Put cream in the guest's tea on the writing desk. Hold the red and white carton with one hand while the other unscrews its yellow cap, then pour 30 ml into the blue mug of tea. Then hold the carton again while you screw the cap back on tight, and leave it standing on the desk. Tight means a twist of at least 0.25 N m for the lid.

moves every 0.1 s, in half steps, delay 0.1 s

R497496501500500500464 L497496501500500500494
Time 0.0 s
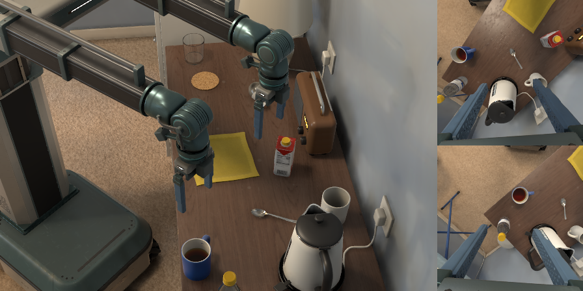C547 R486789478500600500563500577080e466726493 L531789536499600501563500577080e512726551

R494496515503510497500 L501496509498498495500
R489496536507524490500 L503494523497492488500
R479492565513542484500 L505492544492486477500
R469488591521560481500 L507486560487482468500
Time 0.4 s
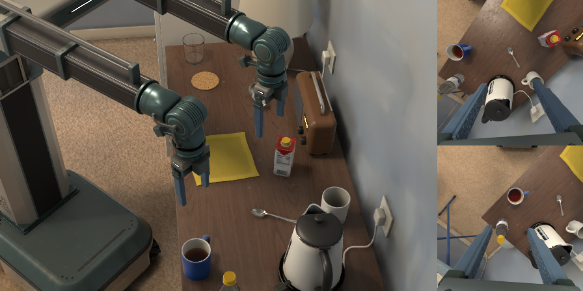C547 R485789483505600503572495569054e463726495 L532789539505600499560498580074e510726554

R466484603528570480500 L507480569485480463500
R465480607532574481500 L510474572486480461500
R466476603538574484500 L510468574485482463500
R465472602540572487500 L506464572484482462500
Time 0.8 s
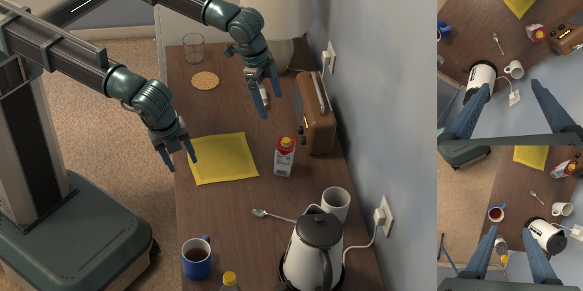C547 R478786504523596516594473523044e446726507 L534785553532595492547492588074e496726571

R464468600544572489500 L502458575484484462500
R462462599548570490500 L500452576483484464500
R461458596553568494500 L497448577483486464500
R459456596556568496500 L493442577481486463500
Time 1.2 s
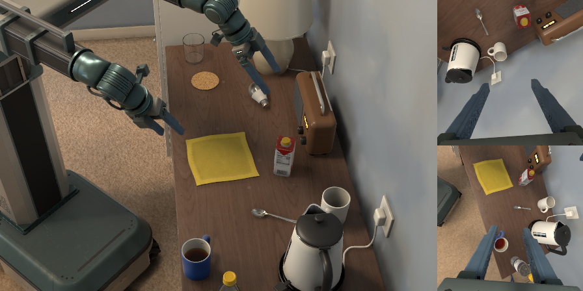C547 R470780525543586529588468464044e426726520 L534777568556582486534492594074e480726589

R459452591557566499500 L487438580481488463500
R455448589561562500500 L482436582482488466500
R459452574556552500500 L482442573485490470500
R467462556545540502500 L484452556489494476500
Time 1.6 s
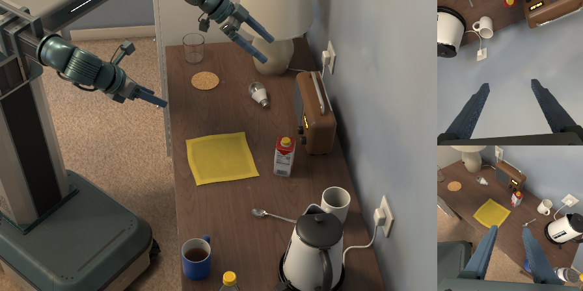C547 R462770544559571539560494420044e407726533 L532765585576563483524498597074e465726607

R479476533528524501500 L490470533493496486500
R492488514 L496486514496498494500
R499496502503502499500
hold
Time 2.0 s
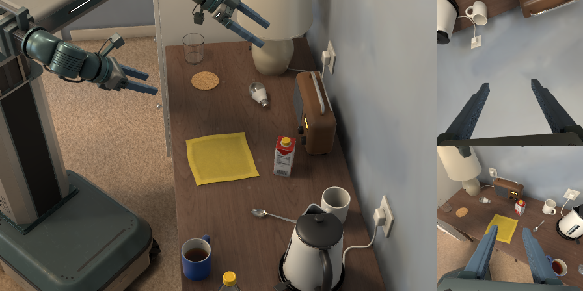C547 R458766549565564541547508412044e398726539 L530760591582555482522500598074e457726614

R497498501 L497496501
hold
hold
R495498502 L497496503
hold
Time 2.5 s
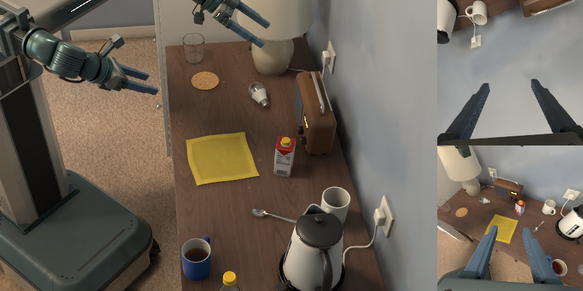C547 R458766549565564541547508412044e398726539 L530760591582554482522500598074e457726614

L497496503500500500500
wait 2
L497498501
R497502501 L497502501
R497510501e500512500 L498510499e500512500
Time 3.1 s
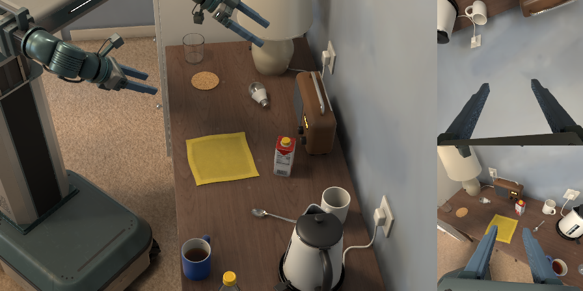C547 R458766550565564541547508412044e398726539 L530760591582554482522500598074e457726615

R497518501e500520500 L498518499e500520500
R500524500e500528500 L497524501e500528500
R500530500e500534500 L497530501e499534502
R497538501e500540500 L499536502e500540500
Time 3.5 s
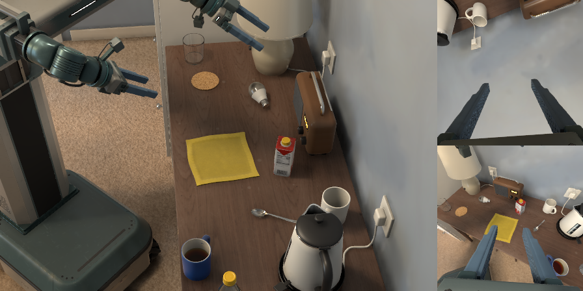C547 R458770550565564541547508412044e398729539 L530764591582554482522500598074e457729614

R497544501e499542502 L499542502e502542501
R497548501e502546501 L497548501e503546499
R499554502e504546502 L497554501e503546499
R497554501e504546502 L498552499e505546498
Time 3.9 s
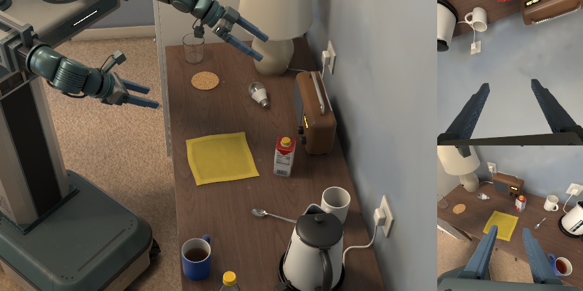C547 R458779549565564541547508412044e398738539 L530773591582555482522500598074e457738615

R497552501e502546501 L499550502e503546499
R497550501e502546501 L497548501e502546501
R499550502e502544501 L497550501e502544501
R500550500e502546501 L497548501e500546500
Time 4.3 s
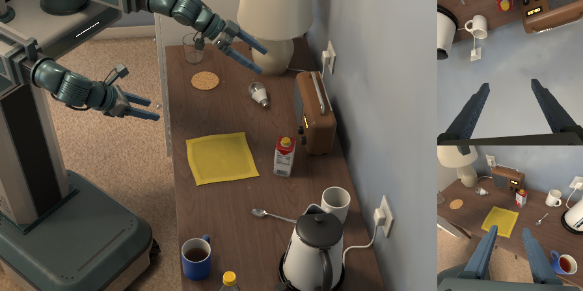C547 R458791550564566540547508412044e398751539 L530785591581556482522500598074e457751614

R498548499e500544500 L499546502e500544500
R497550501e500546500 L499550502e503546499
R497552501e501546503 L497550501e503546499
R499548502e500544500 L497546501e500544500
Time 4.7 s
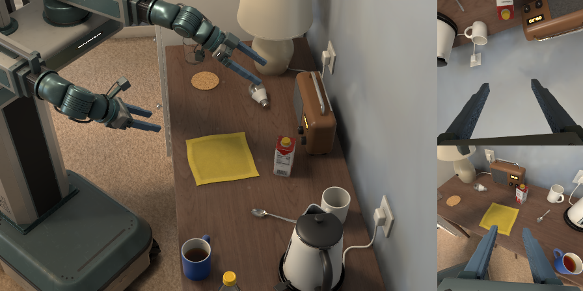C547 R458800549564566540547508412044e398758539 L530794591581556482522500598074e457758614

R497548501e500546500 L498546499e500546500
R497548501e500546500 L498548499e503546499
R497550501e502546501 L497550501e503546499
R500552500e502546501 L499550502e502546501
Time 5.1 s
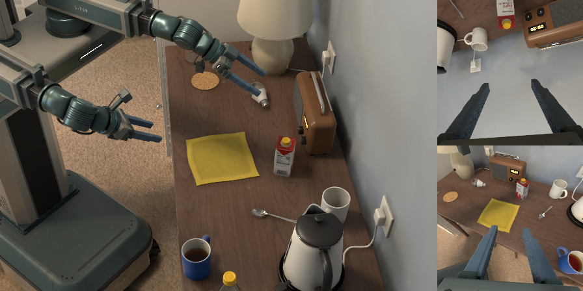C547 R458810550564565540547508412044e398768539 L530804591581556482522500598074e457768614

R500552500e502546501 L499550502e502546501
R497548501e500546500 L499546502e500546500
R497548501e499546502 L497548501e500546500
R497550501e500546500 L497548501e500546500
